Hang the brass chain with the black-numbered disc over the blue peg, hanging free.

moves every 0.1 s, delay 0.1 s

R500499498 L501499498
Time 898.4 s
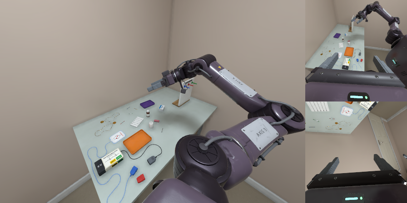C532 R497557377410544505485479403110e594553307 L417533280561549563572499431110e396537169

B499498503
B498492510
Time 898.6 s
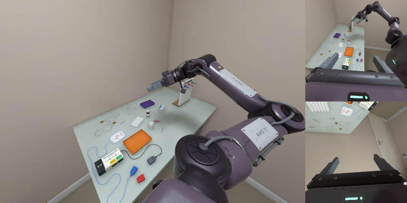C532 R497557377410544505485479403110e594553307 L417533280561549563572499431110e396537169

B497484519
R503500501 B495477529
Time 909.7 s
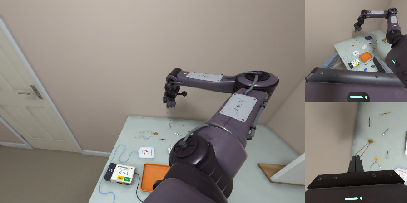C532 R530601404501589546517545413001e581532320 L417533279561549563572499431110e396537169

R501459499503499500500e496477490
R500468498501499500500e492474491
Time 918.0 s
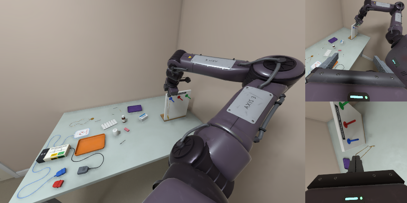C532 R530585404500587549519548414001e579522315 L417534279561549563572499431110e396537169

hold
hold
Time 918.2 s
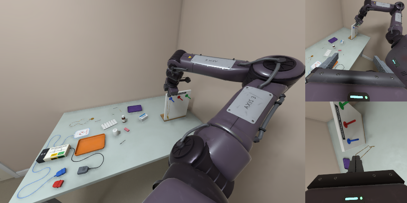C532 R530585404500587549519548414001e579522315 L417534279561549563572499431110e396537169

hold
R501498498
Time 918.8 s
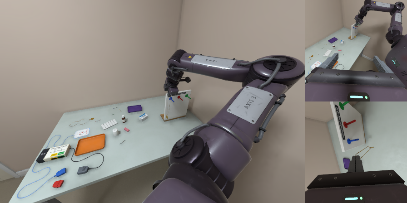C532 R530585404500587549519548414001e579522315 L417534279561549563572499431110e396537169

hold
hold
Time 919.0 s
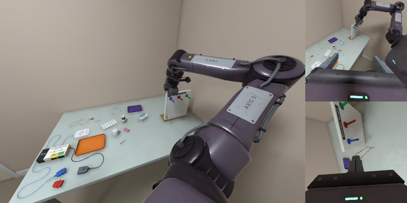C532 R530585404500587549519548414001e579522315 L417534279561549563572499431110e396537169

hold
hold
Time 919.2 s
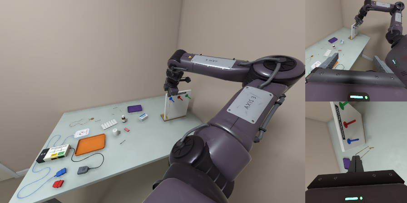C532 R530585404500587549519548414001e579522315 L417534279561549563572499431110e396537169

hold
hold
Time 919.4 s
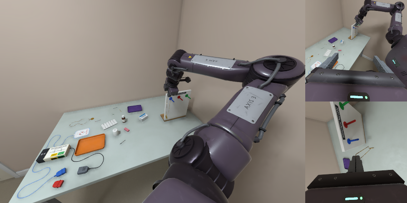C532 R530585404500587549519548414001e579522315 L417534279561549563572499431110e396537169

hold
hold
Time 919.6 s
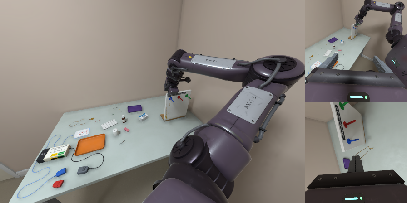C532 R530585404500587549519548414001e579522315 L417534279561549563572499431110e396537169

hold
hold
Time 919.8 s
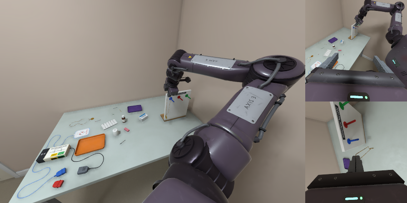C532 R530585404500587549519548414001e579522315 L417534279561549563572499431110e396537169

hold
R498499495
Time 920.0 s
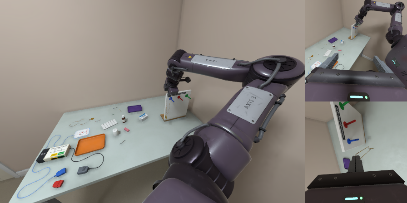C532 R530585404500587549519548414001e579522315 L417534279561549563572499431110e396537169

R497500491500499500500
R497502486501497499500
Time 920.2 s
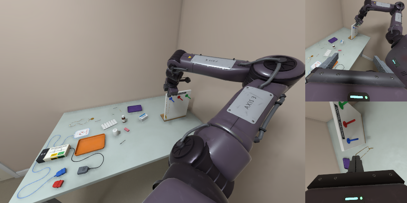C532 R529585402500587549520548415001e580522314 L417534279561549563572499431110e396537169

R499506483501496498500
R505510485501495498500
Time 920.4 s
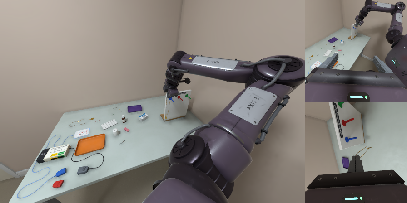C532 R528587399500587550523548415001e581522312 L417534279561549563572499431110e396537169

R513513490501494498500
R523515499501494498500
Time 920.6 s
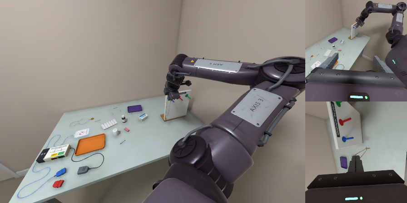C532 R531590397499586550528549417001e584523309 L417534279561549563572499431110e396537169

R529516508500494497500
R528514512500495498500
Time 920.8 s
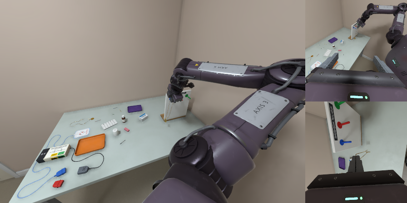C532 R537594399498586550532548418001e585523307 L417534280561549563572499431110e396537169

R524510511501496498500
R517505507501497499500
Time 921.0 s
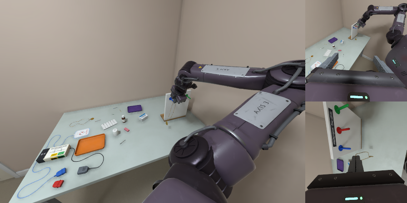C532 R543596401498586550536548420001e585524305 L417534280561549563572499431110e396537169

R510502504
hold
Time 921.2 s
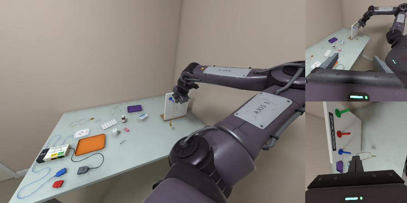C532 R545597403497586551537548420001e586524305 L417534279561549563572499431110e396537169

R501499499
hold
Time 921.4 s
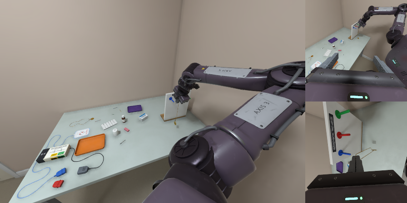C532 R545597403497586551537548420001e586524305 L417534279561549563572499431110e396537169

hold
L501499498
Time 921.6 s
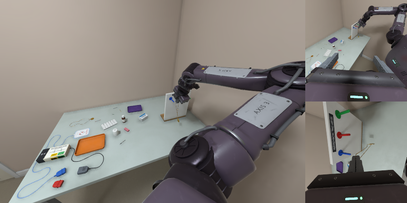C532 R545597403497586551537548420001e586524305 L417534280561549563572499431110e396537169

hold
hold
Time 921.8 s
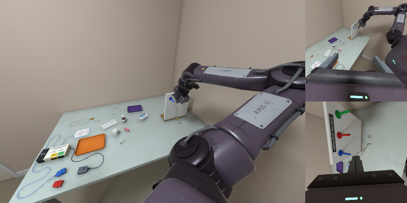C532 R545597403497586551537548420001e586524305 L417534279561549563572499431110e396537169

hold
hold
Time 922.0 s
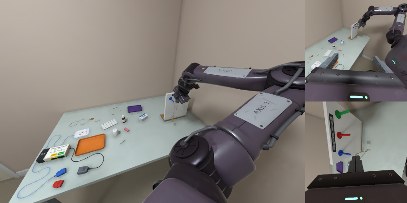C532 R545597403497586551537548420001e586524305 L417534279561549563572499431110e396537169

hold
hold
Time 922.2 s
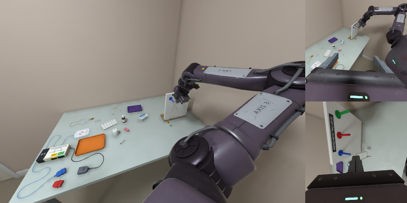C532 R545597403497586551537548420001e586524305 L417534279561549563572499431110e396537169

hold
hold
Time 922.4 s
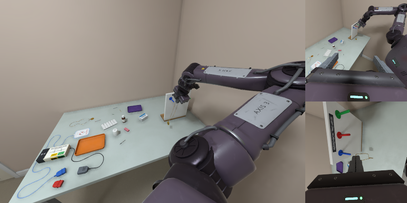C532 R545597403497586551537548420001e586524305 L417534279561549563572499431110e396537169

hold
hold
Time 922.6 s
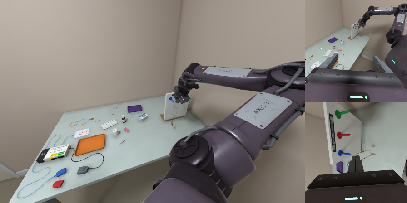C532 R545597403497586551537548420001e586524305 L417534279561549563572499431110e396537169

hold
hold
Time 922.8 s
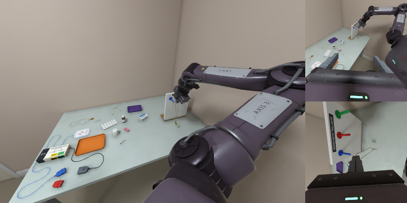C532 R545597403497586551537548420001e586524305 L417534279561549563572499431110e396537169

hold
hold
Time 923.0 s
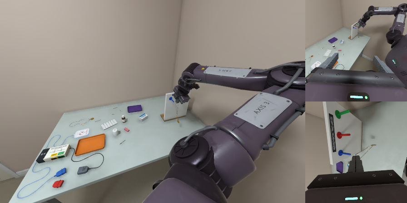C532 R545597403497586551537548420001e586524305 L417534279561549563572499431110e396537169

hold
hold
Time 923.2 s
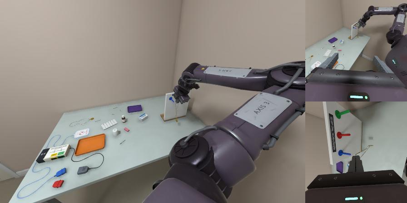C532 R545597403497586551537548420001e586524305 L417534279561549563572499431110e396537169

hold
hold
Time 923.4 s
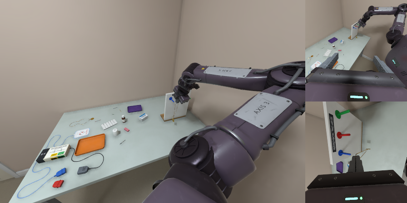C532 R545597403497586551537548420001e586524305 L417534279561549563572499431110e396537169

hold
hold
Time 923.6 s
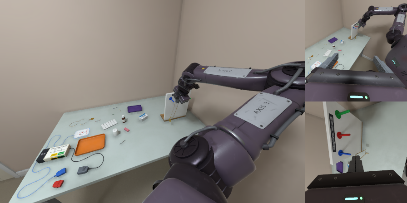C532 R545597403497586551537548420001e586524305 L417534279561549563572499431110e396537169

hold
hold
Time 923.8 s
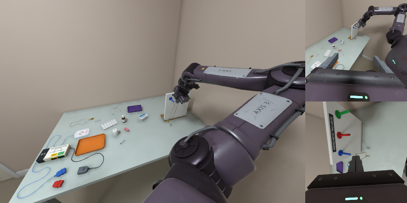C532 R545597403497586551537548420001e586524305 L417534279561549563572499431110e396537169

hold
hold
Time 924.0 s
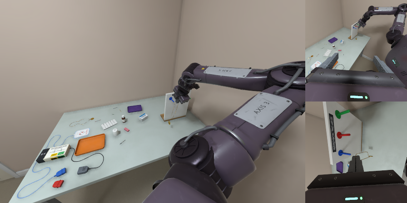C532 R545597403497586551537548420001e586524305 L417534279561549563572499431110e396537169

hold
hold
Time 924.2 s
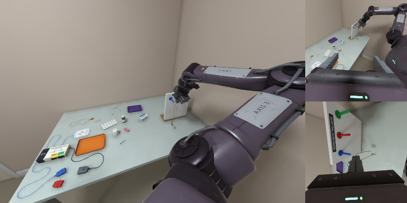C532 R545597403497586551537548420001e586524305 L417534279561549563572499431110e396537169

hold
hold
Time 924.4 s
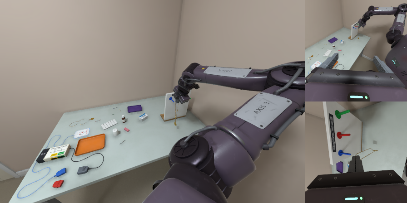C532 R545597403497586551537548420001e586524305 L417534279561549563572499431110e396537169

hold
hold
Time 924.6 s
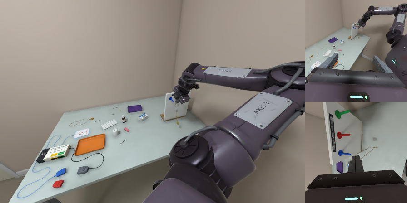C532 R545597403497586551537548420001e586524305 L417534279561549563572499431110e396537169

hold
hold
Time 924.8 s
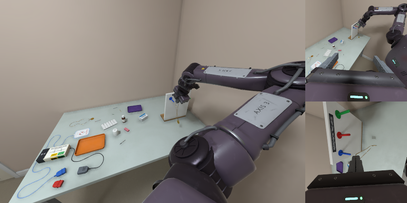C532 R545597403497586551537548420001e586524305 L417534279561549563572499431110e396537169

hold
hold
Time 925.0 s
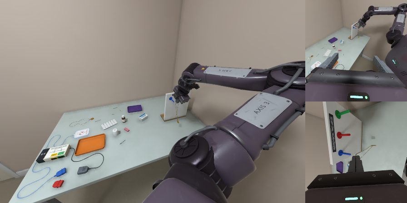C532 R545597403497586551537548420001e586524305 L417534279561549563572499431110e396537169

hold
hold
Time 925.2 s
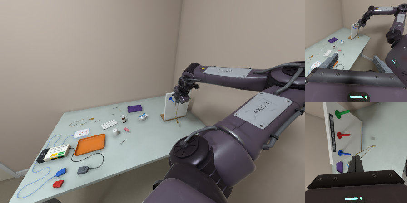C532 R545597403497586551537548420001e586524305 L417534279561549563572499431110e396537169

hold
hold
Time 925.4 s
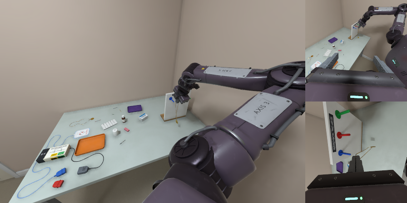C532 R545597403497586551537548420001e586524305 L417534279561549563572499431110e396537169

hold
hold
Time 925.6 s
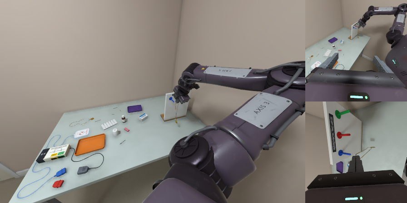C532 R545597403497586551537548420001e586524305 L417534279561549563572499431110e396537169

hold
hold
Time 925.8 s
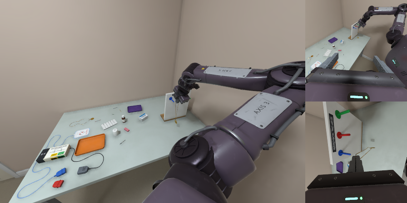C532 R545597403497586551537548420001e586524305 L417534279561549563572499431110e396537169

hold
hold
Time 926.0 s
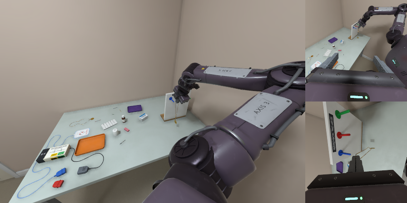C532 R545597403497586551537548420001e586524305 L417534279561549563572499431110e396537169

hold
hold
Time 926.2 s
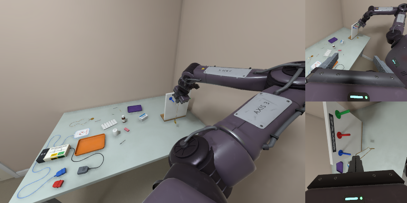C532 R545597403497586551537548420001e586524305 L417534279561549563572499431110e396537169

hold
hold
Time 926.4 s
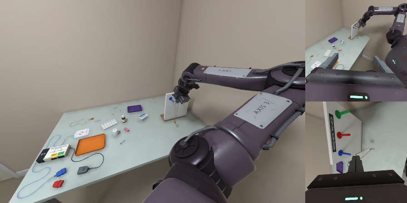C532 R545597403497586551537548420001e586524305 L417534279561549563572499431110e396537169

hold
hold
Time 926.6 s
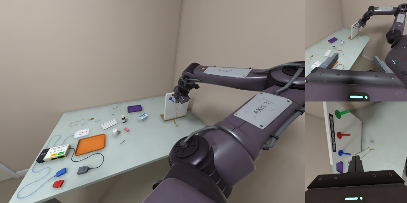C532 R545597403497586551537548420001e586524305 L417534279561549563572499431110e396537169

hold
hold
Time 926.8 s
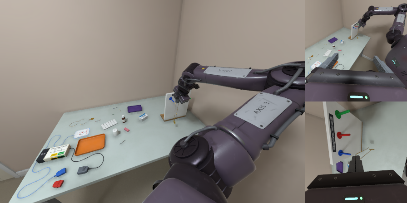C532 R545597403497586551537548420001e586524305 L417534279561549563572499431110e396537169

hold
hold
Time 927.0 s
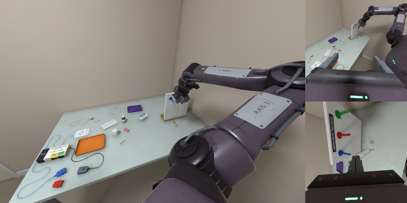C532 R545597403497586551537548420001e586524305 L417534279561549563572499431110e396537169

hold
hold
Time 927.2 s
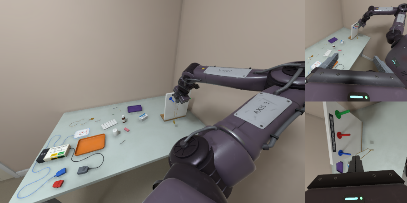C532 R545597403497586551537548420001e586524305 L417534279561549563572499431110e396537169

hold
hold
